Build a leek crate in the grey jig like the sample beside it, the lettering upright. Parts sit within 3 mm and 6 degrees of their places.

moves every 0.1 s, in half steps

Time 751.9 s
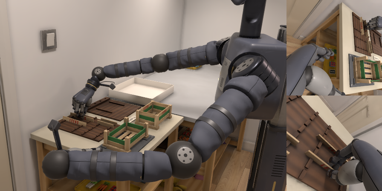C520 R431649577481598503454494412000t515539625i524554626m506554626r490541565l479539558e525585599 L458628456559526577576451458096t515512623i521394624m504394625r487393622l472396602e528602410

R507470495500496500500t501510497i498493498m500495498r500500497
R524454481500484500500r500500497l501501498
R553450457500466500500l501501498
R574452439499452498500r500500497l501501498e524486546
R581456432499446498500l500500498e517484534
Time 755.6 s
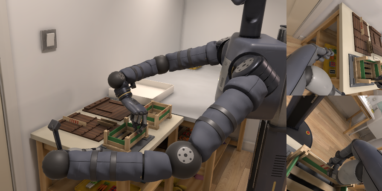C520 R499636518498598482586492449000t515539625i524553626m507554626r490543556l478542551e525586597 L458628456559526577576451458096t515512623i521394624m504394625r487393622l472396602e528602410

Rt500498500i499501500m500501500
R500496500t500497500i500503500m500503500
R498478501500502500500t500497499i500505500m500504499e495482504
R495460504499506498500t500494500i500509500m500507500r500498502l500499501
R482464523498524496500t500496500i500506500m500505500r500497504l501497503
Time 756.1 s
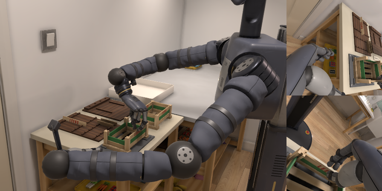C520 R499632519498598482585493448009t515534625i524558626m507558625r491542556l478542551e524583599 L458628456559526577576451458096t515512623i521394624m504394625r487393622l472396602e528602410

R464478542498544496500t500498500i500503499r499500505l501497504
R455494552499554494500r499499504l501499505
R453504553499556494500m500499500l500500504
R452510554499556494500r500501503l500499503e530498548
R452510554499556494500r500501503l500499502
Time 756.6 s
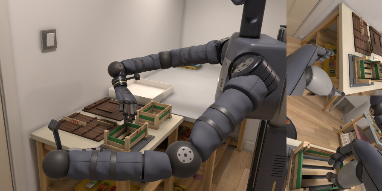C520 R487631532495599484551489415014t515532625i523561625m507561626r490541562l479539557e531583612 L458628456559526577576451458096t515512623i521394624m504394625r487393622l472396602e528602410

R453510553501556493500l500500502
R453512551502556495500i500499500r500500502
R453518551502556495500r500499501
R453522553503556492500r500499501e522494525
R452524554503556492500r500499501e515492520
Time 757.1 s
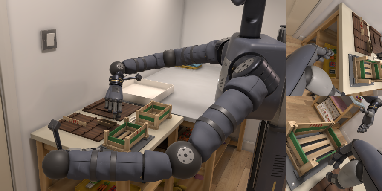C520 R474635546494599489500489401013t515532625i523560625m507561626r490541565l478539559e538583620 L458628456559526577576451458096t515512623i521394624m504394625r487393622l472396602e528602410

R451526552504554494500
R455528548506550493500
R461526541504546494500
R469524533505536496500
R480522524503524497500
